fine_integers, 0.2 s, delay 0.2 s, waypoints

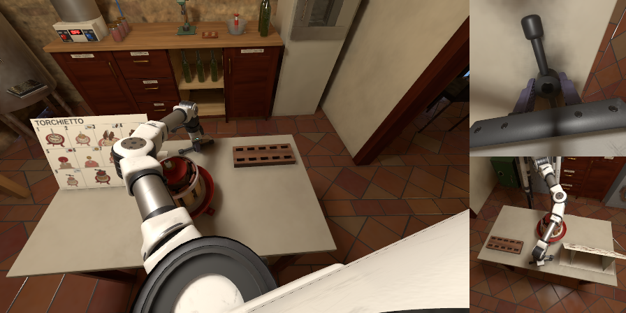R 888 -44 18, 0 1 -100, 99 11 0, 40. Base. Camera 242 -25 694, 60 -21 -77, -33 -95 0
88763,-4425,1796,-20959,-23291,-90,3964,0,0,0

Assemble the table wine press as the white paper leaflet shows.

85761,-3535,6657,-20969,-23297,-188,44,34,-63,-2
